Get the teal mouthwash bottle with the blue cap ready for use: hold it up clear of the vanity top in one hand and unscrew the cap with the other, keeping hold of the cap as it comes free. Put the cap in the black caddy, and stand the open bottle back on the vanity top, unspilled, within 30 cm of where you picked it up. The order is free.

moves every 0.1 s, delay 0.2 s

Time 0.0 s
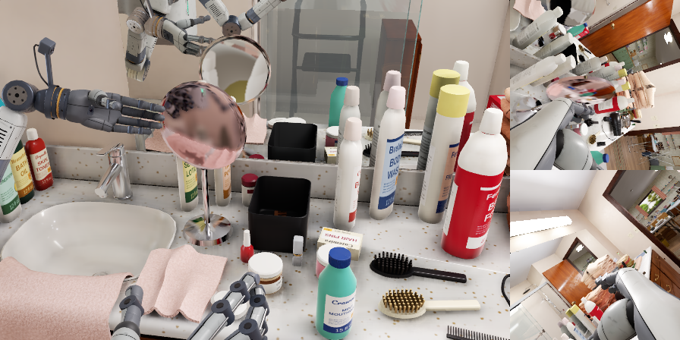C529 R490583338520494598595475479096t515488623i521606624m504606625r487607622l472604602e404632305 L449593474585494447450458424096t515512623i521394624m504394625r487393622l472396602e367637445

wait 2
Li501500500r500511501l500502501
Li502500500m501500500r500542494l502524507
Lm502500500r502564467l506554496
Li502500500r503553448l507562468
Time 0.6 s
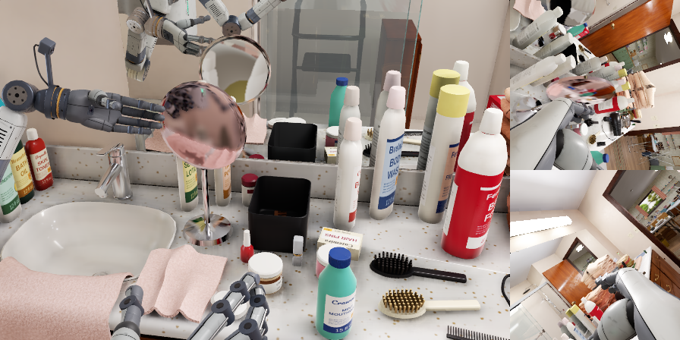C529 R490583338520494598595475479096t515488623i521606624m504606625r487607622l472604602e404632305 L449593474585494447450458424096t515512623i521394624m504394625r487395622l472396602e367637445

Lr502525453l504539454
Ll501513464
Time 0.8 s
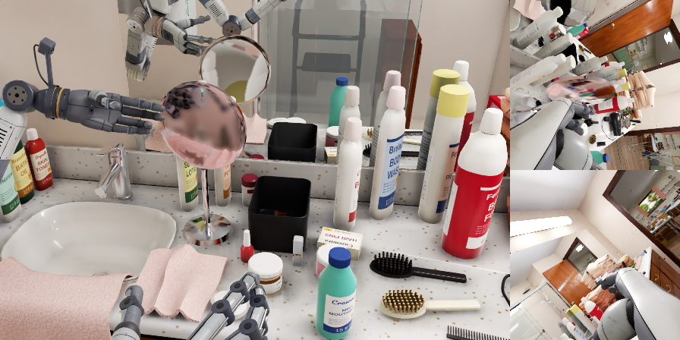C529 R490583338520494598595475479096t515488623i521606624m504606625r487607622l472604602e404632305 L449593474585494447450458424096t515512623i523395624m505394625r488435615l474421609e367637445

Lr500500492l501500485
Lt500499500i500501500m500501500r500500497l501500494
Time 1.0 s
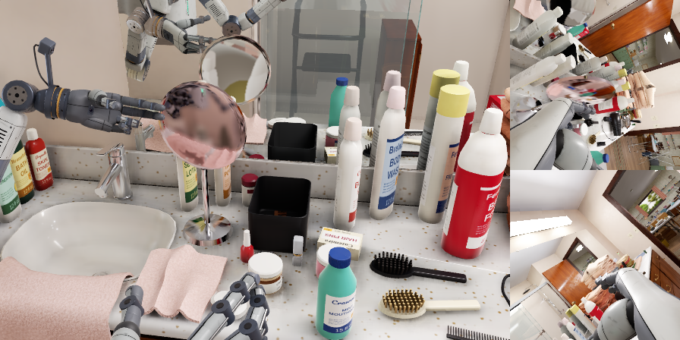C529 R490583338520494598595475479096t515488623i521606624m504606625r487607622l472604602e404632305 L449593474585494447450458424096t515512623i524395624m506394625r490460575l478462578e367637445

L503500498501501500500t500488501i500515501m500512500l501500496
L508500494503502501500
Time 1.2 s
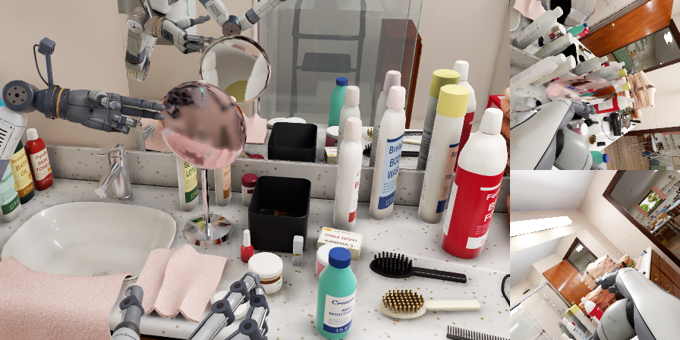C529 R490583338520494598595475479096t515488623i521606624m504606625r487607622l472604602e404632305 L449593474585494447450458424096t515512623i524395624m506394625r490460568l478461564e367637445

L516499487505504501500t500485501i500513500m500512500
L523498480507506501500t500487500i500510500m500512500
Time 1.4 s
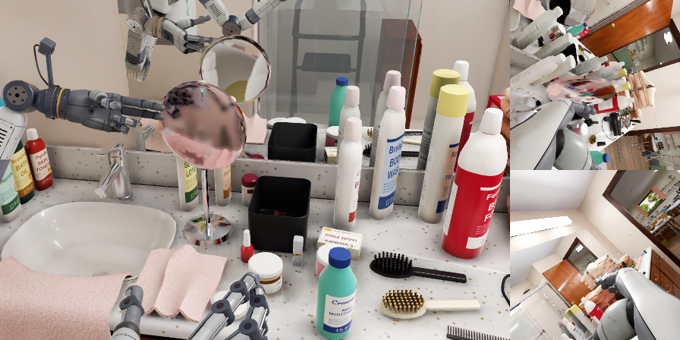C529 R490583338520494598595475479096t515488623i521606624m504606625r487607622l472604602e404632305 L450593473585495447450458424096t515509624i524399625m506397625r490460567l479461561e367637445

L531498474510509502500t500494500i500505500m500511500
L537499470512510503500t500494500i500505500m500505500
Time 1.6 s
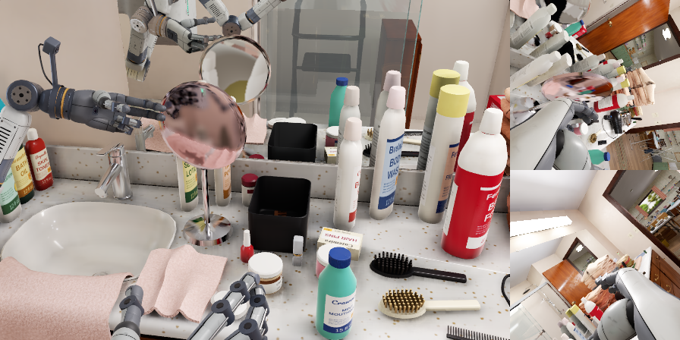C529 R490583338520494598595475479096t515488623i521606624m504606625r487607622l472604602e404632305 L453593471583497444448460424077t515500624i524410625m506406625r490460566l479461560e368636446

L539499468514510503500t500498500i500501500
L537500467514510502500t500488500i500506500m500504500r500499498l500500499
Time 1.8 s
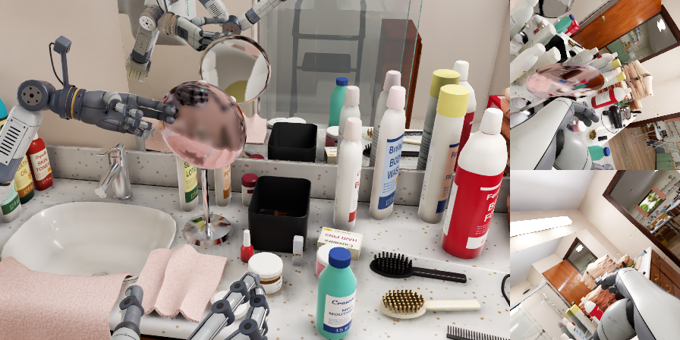C529 R490583338520494598595475479096t515488623i521606624m504606625r487607622l472604602e404632305 L459593465579503439444465425064t515493624i524415625m506413625r490460566l479461560e371635450

L535503466515511502500t500499500i500501500m500501500r500499500l500500499
L531506466515510503500t501488499i499506500m500507499r500500498l500500499
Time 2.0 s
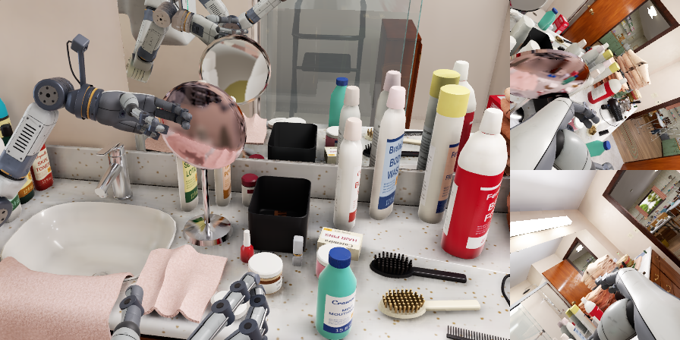C529 R490583338520494598595475479096t515488623i521606624m504606625r487607622l472604602e404632305 L468593458574511434438471427061t515491624i524416625m506414625r490460566l479461560e376633455

L529507466516510502500t500504500i500498500m501500500r500500501l500500501
L526509468516509502500
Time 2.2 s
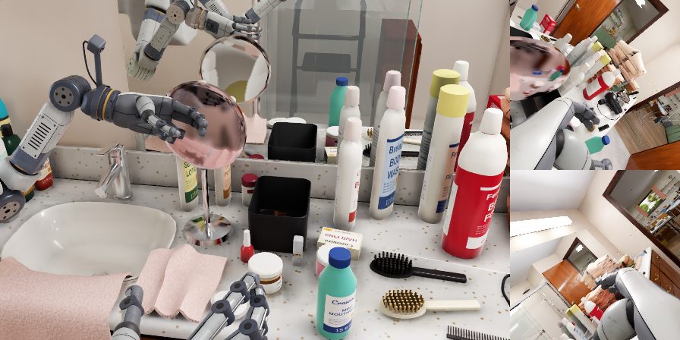C529 R490583338520494598595475479096t515488623i521606624m504606625r487607622l472604602e404632305 L475594450568520429433478429053t515486624i524419625m506417625r490460565l479461559e381631460

L525511470516509502500
L523513474516508502500m500499500
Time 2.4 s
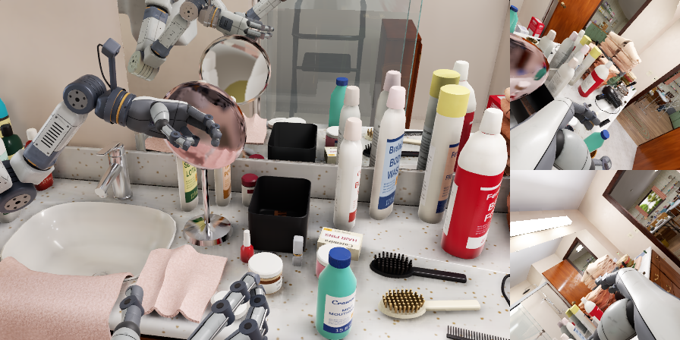C529 R490583338520494598595475479096t515488623i521606624m504606625r487607622l472604602e404632305 L483596441560532427426487434051t515485624i523419625m506419625r490460565l478461559e389625466

L522515477516507502500l501500500
L522516481516507502500
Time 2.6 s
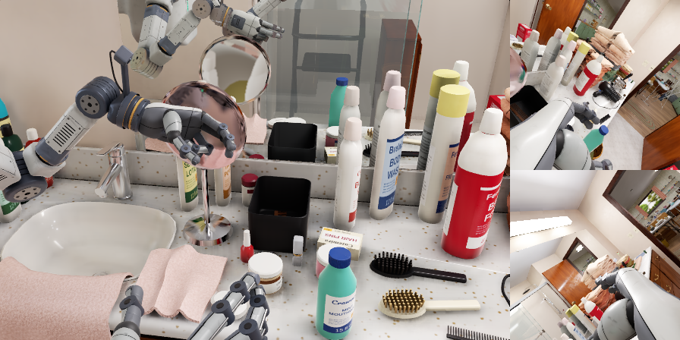C529 R490583338520494598595475479096t515488623i521606624m504606625r487607622l472604602e404632305 L487599436556539427423492437056t515489624i524417625m507417625r490460566l478461560e391624467

L523517485517507502500
L525517489517506502500
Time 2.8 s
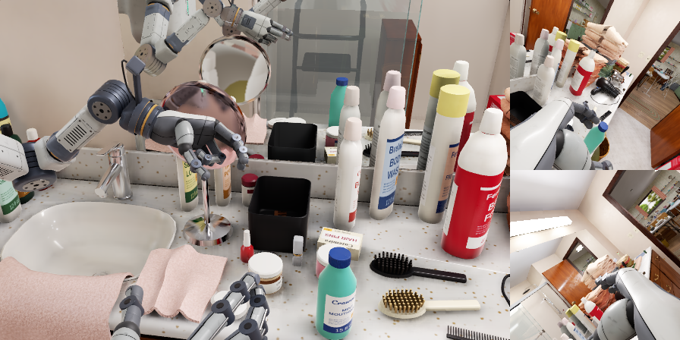C529 R490583338520494598595475479096t515488623i521606624m504606625r487607622l472604602e404632305 L492602431551549429420498441057t515489624i524417625m507417625r490460566l478461560e396620470

L527518492517505503500
L529517496517505504500
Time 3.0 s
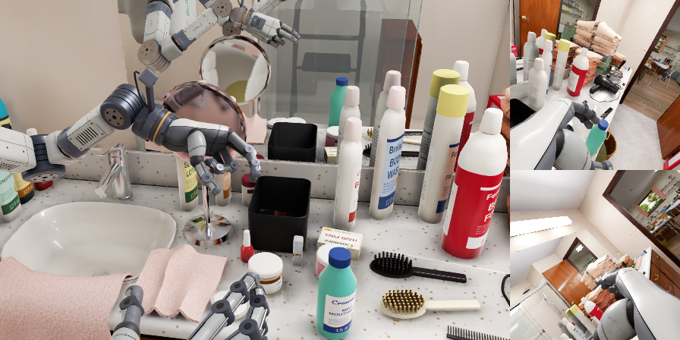C529 R490583338520494598595475479096t515488623i521606624m504606625r487607622l472604602e404632305 L496606428546559433416504445058t515489624i524417625m507417625r490460566l479461560e401616471

L533516497517506504500
L535515497516507504500
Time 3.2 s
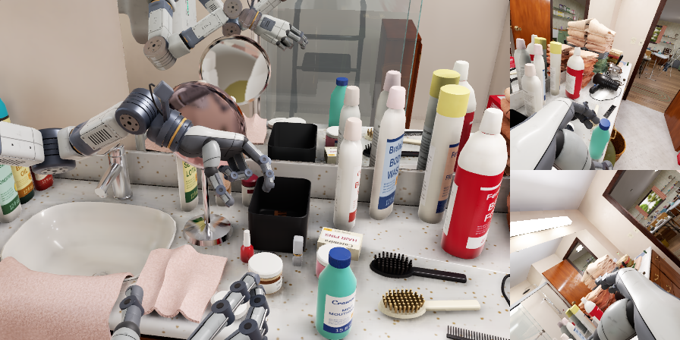C529 R490583338520494598595475479096t515488623i521606624m504606625r487607622l472604602e404632305 L502611426542568439414508450058t515489624i524417625m507417625r490460566l479461560e407613471

L536513494515508505500
L537510491514509506500
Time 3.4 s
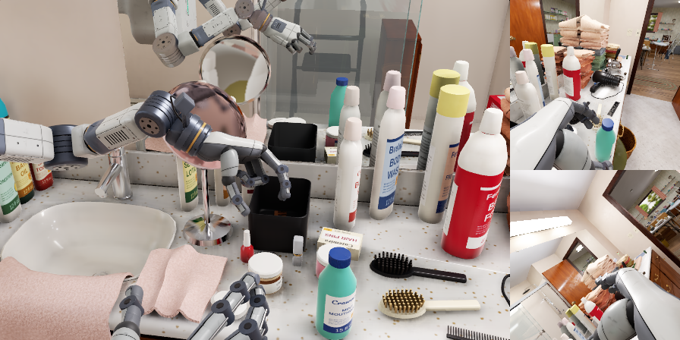C529 R490583338520494598595475479096t515488623i521606624m504606625r487607622l472604602e404632305 L509615425537576447411512455058t515489624i524417625m507417625r490460566l479461560e415611469

L536508487514510507500
L533507484514511507500
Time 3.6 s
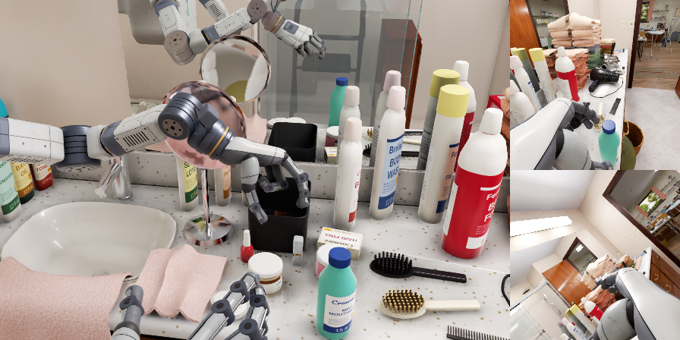C529 R490583338520494598595475479096t515488623i521606624m504606625r487607622l472604602e404632305 L517618425531583454408513462058t515489624i524417625m507417625r490460566l479461560e423609465

L529507484513511506500
L525507486513510506500
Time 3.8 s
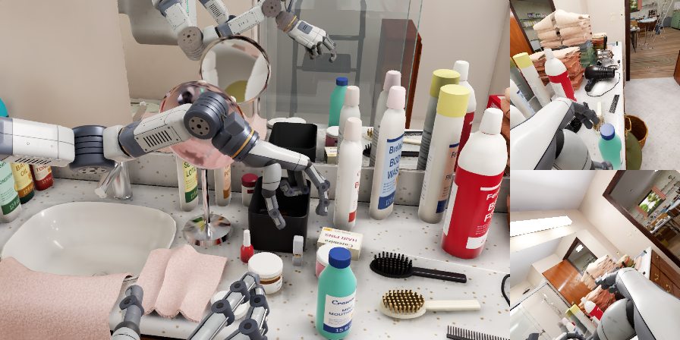C529 R490583338520494598595475479096t515488623i521606624m504606625r487607622l472604602e404632305 L524620423523589461405511471058t515489624i524417625m507417625r490460566l479461560e431606458

L521508490514509506500
L517509494515509506500
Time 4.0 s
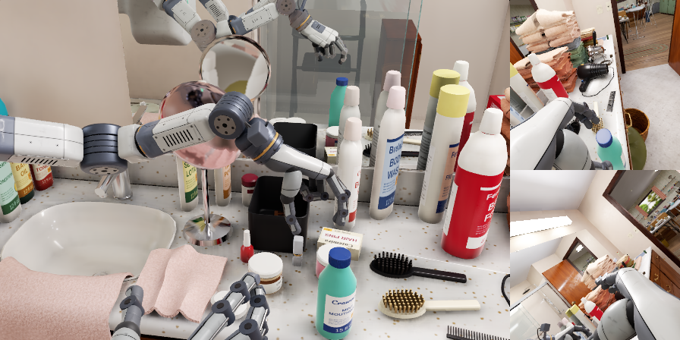C529 R490583338520494598595475479096t515488623i521606624m504606625r487607622l472604602e404632305 L530622420515594469402509480058t515489624i524417625m507417625r490460566l479461560e439602451

L513510498515507505500
L510509502513506503500
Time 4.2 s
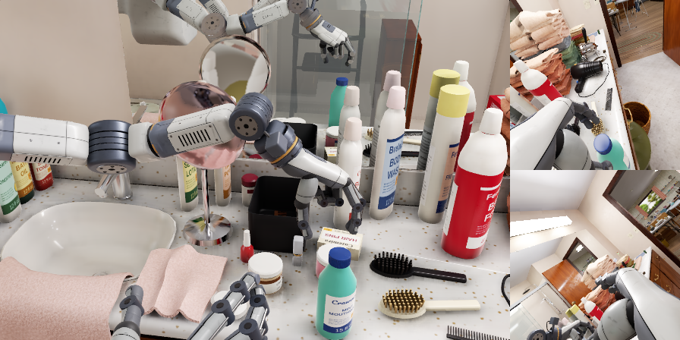C529 R490583338520494598595475479096t515488623i521606624m504606625r487607622l472604602e404632305 L535624418508597478401506488058t515489624i524417625m507417625r490460566l479461560e444598445

L507507504510504502500
L504505503507502502500
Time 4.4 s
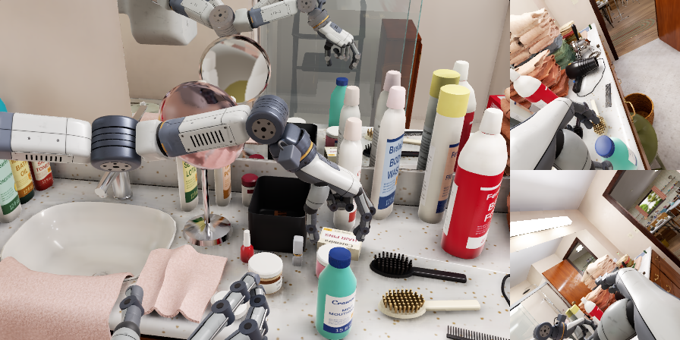C529 R490583338520494598595475479096t515488623i521606624m504606625r487607622l472604602e404632305 L538626418503599489400502494058t515489624i524417625m507417625r490460566l479461560e448593439

L502503501504501501500
hold
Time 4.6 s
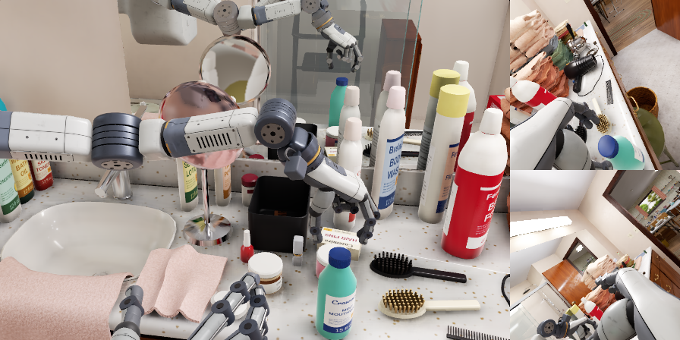C529 R490583338520494598595475479096t515488623i521606624m504606625r487607622l472604602e404632305 L539628420501600497400501498058t515489624i524417625m507417625r490460566l479461560e449591435

hold
Rt500501500i500499500m500499500r500499500l500499500 Lt500499500i500501500m500501500
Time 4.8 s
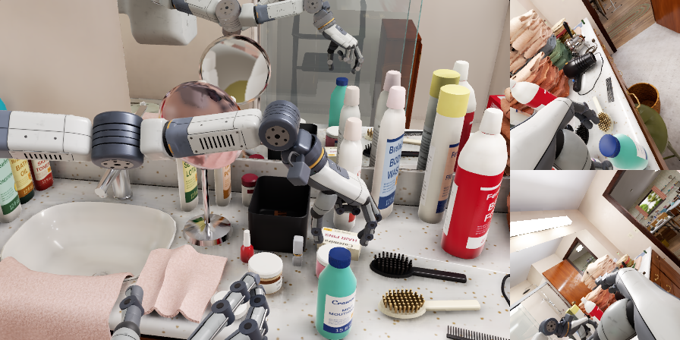C529 R490583338520494598595475479096t515488623i521606624m504606625r487607622l472604602e404632305 L540629420500600500400500499058t515489624i524417625m507417625r490460566l479461560e450590434

R500502502t500504501i500498501r500498500l500499501 L500502501t500496500i500502500m500502500l500500499
R500504505499499501500t500512503i500494502m500496500 L500505501t501488499i500506500m500506499r500500498l500500498
R501508510498499501500t500500501i500499500m500499500l500499501 L500510501t500495500i500503500m500503500r500500499l500500499
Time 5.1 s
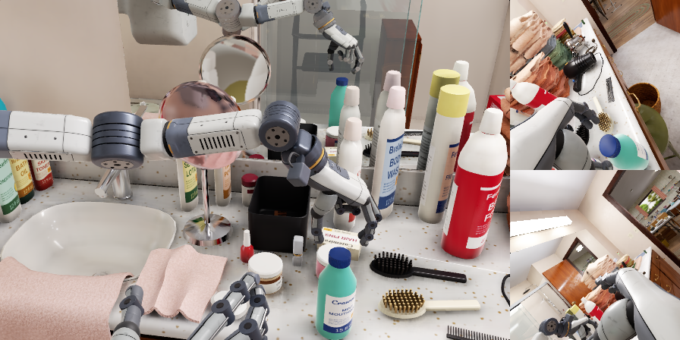C529 R490583338520494598595475479096t515489623i521605624m504606625r487606622l472603603e403632305 L540629420500600500400500499057t515489624i524417625m507417625r490460566l479461560e450590434

R502511513497499502500i500501500l500499500 L500513501t500496500i500505500m500505500r500501500l500500501
R501514516497498503500 L500515500t499498500i500505500m500504500r500500501l500500501
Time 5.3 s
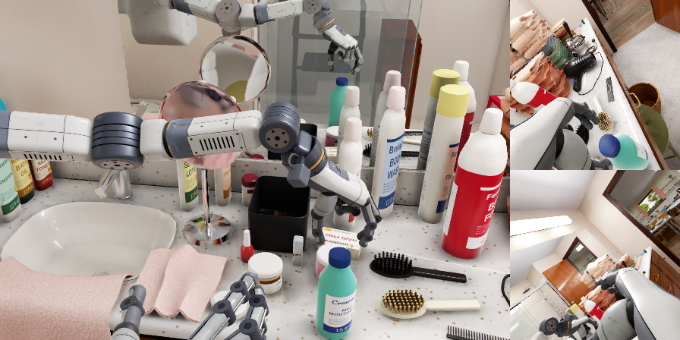C529 R490584339519495598595475480096t515492624i521603625m504605625r487605622l472604603e403632305 L540629420500600500400500499051t515485624i524419625m506419625r490460566l479461559e450590434

R501516518496498503500 L500515500i500505500m500505500
R502517520496498502500 L500512500t500497500i500505500m500505500
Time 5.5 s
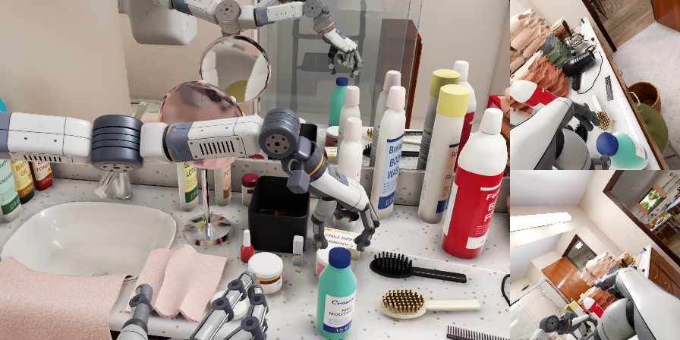C529 R490586342519497598595476481096t515492624i521601626m504604625r488605622l472603603e403633306 L540632420500600500400500499046t515482624i524422625m506421625r490460565l479461559e450592434

R502517520496498502500e498501501 L500508500t500497500i500505500m500504500
R502517520496498503500l499504498e498500496 L500504499t500497500i500505500m500505500
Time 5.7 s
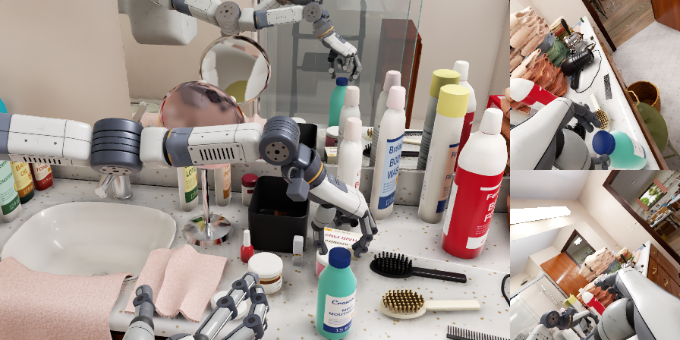C529 R490590346517500599596478483096t515490623i521603625m504605625r488605622l473600605e403633307 L540636420500600500400500499040t515480624i524425625m506425625r490460566l478461560e449593433

R502517519496498503500e499500497 L500502499t500496500i500505500m500505500
R502517519496498503500 Lt500501500i500500499
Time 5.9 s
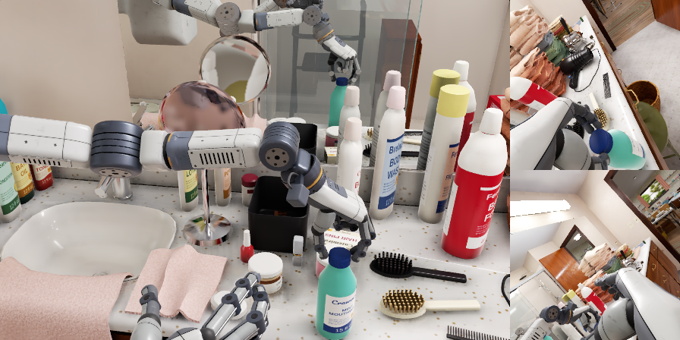C529 R490594350516504599597479486096t515490623i521603625m504605625r488605622l473599605e402634307 L540638420500600500400500499036t515479624i524428625m506428625r490460566l478461560e449594433

R502516520496498503500 Lt500499500i500502500m499500500
R502516520496498503500 Lt501490498i499505499m500503499r500500499l500500499
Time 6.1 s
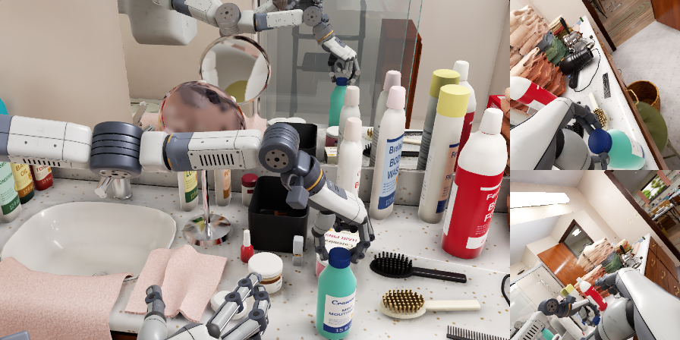C529 R491598354514507599597480488096t515490623i521603625m504605625r488605622l472602604e402634307 L540638420500600500400500499033t515478624i524430626m506430625r490460566l478461560e449594433

R503516519496498502500e502499501 Lt502480495i499510498m500507497r500500497l501500497
R503517520496498502500e503497497 Lt502475493i498513497m500511496
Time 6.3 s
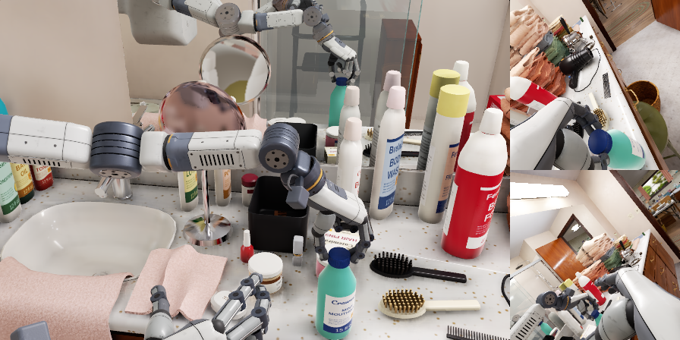C529 R491601359512510599598482490096t515490623i521603625m504605625r488605622l472603603e402634308 L540638420500600500400500499034t515479624i524430625m506431625r490460566l478461560e449594433

R502517519496498503500 Lr500500497l501499497
R502517519496498503500 Li498514496m499511496r500500497l501499497
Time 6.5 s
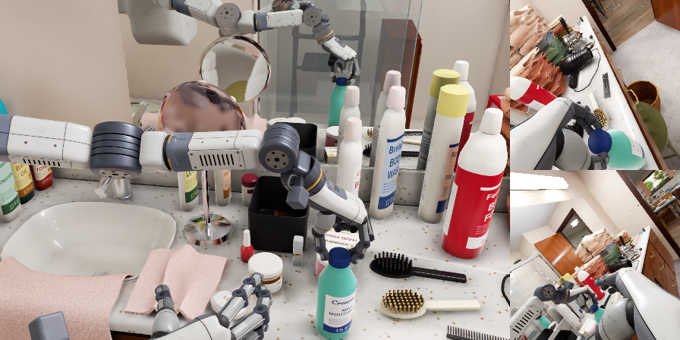C529 R491605363510513599598484492096t515490623i521603625m504605625r488605622l472603603e403634308 L540638420500600500400500499031t515477624i524430626m506431625r490460565l478461559e449594433

R502516520496498503500e505498502
R502517520496498503500e506496498 L500498500r500500497l500500498
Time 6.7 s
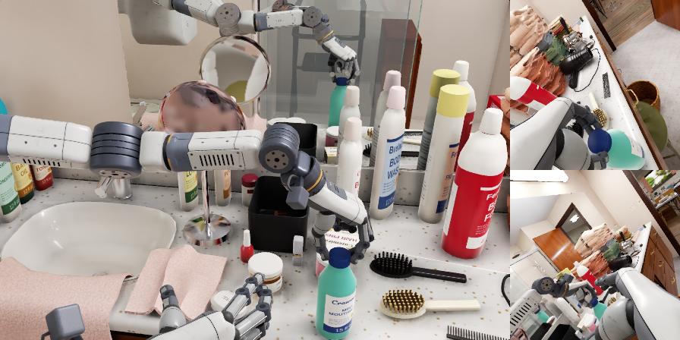C529 R492610368508517598599486495096t515490623i521603625m504605625r488605622l472603603e404633309 L540638420500600500400500499030t514476624i523431625m506432625r490460563l479461556e449594433

R502517519496498503500e506496500 L500496500i499513497r500499497l500500498
R502516519496499502500e506496501 L500490500500501500500
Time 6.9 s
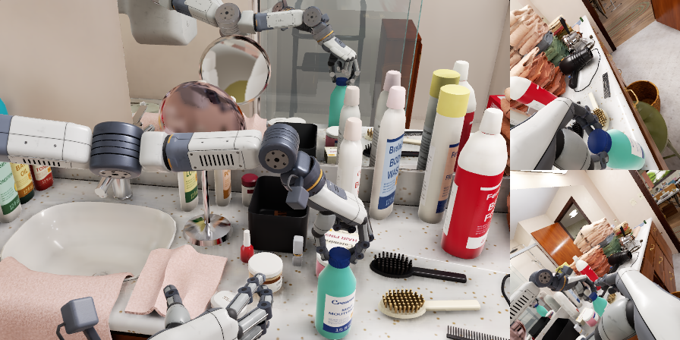C529 R492613372506520598599487496096t515490623i521603625m504605625r488605622l472603603e405633309 L540638420500600500400500499030t514476624i523431625m506432625r490460561l479460555e449594433

R502516520496499502500e508495500 L498485500500502499500t503476493r500499497l500499498
R502517520496498503500e508496503 L493481500500505499500
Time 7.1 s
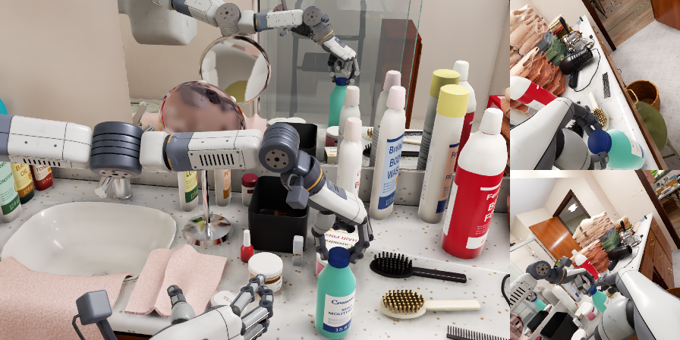C529 R492617376504523597599490498096t515490623i521603625m504605625r488605622l472603603e406632309 L540638420500600500400500499030t514476624i524431625m505432625r490460560l479460554e449594433

R502517520496498503500e509495504 L487480501500508500500
R502516520496498503500e510494503 L481481501500512501500r500499499l500499499
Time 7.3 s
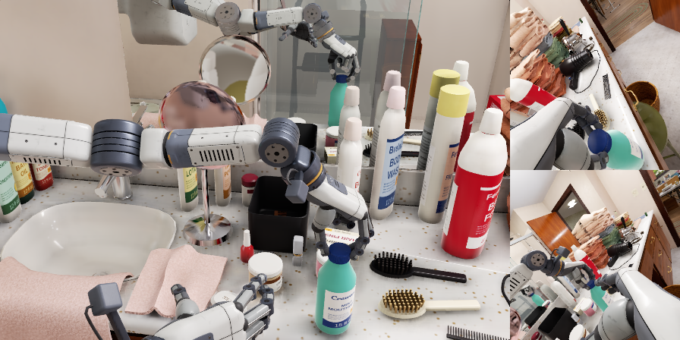C529 R492620381503526597600491499096t515490623i521603625m504605625r488605622l472603603e407631309 L539635420500600500400500500030t514476624i524431625m505432625r490459558l479460553e449593434

R502516520496498503500e511492502 L476484501500515501500
R502517520496498503500e511492503 L473486501500518500500
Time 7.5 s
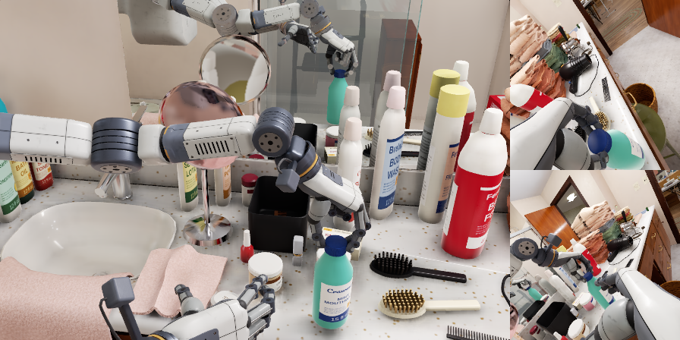C529 R493624385501529596600493501096t515490623i521603625m504605625r488605622l472603603e409630310 L537630420501600500400501506030t514476624i524431626m505432625r490459557l478459552e448594438

R502517519496498502500e511491503 L471488501499519500500r499499499
R502515517496498502500e511492504 L470490500499519501500
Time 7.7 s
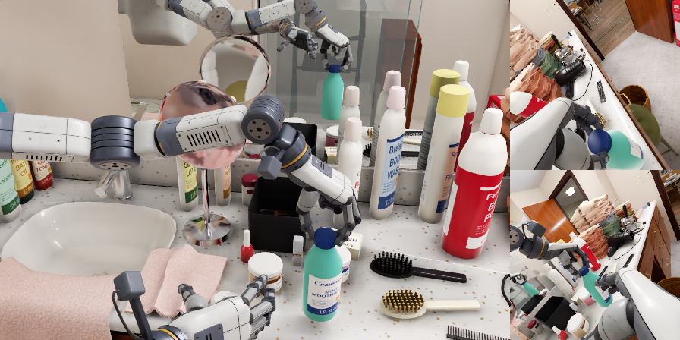C529 R493628389498531595600495503096t515490623i521603625m504605625r488605622l472603603e412628310 L532627420500600500401500517030t515476624i524431626m505432625r490458556l478459551e445596444

R502512514497499502500e508495506 L471490500500519501500
R501509510498500502500 L471491501500520500500
